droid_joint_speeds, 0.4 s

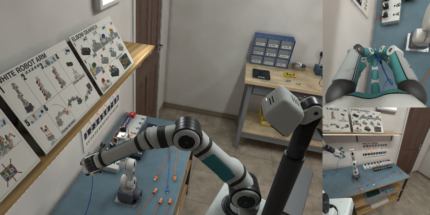R joints -27 39 85 -58 49 -78, 748 168 311, 57 -43 -70, -55 43 -72, 16, tips 0 -14 144, 11 -4 143, 13 11 145, -13 11 145, -10 -3 143. Torso joints 727. Base. Camera -49 853 1289, 44 -72 -53, -84 -55 5

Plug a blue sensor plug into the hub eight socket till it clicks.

[-0.23, -0.48, 0.29, 0.07, 0.13, -0.15, 0.99, 0.000, 0.000, 0.000, 0.000, 0.000, 0.000, 0.000, 0.000, 0.000, 0.000, 0.000, 0.000, 0.000, 0.000, 0.000, 0.000, 0.000, 0.000, 0.000]
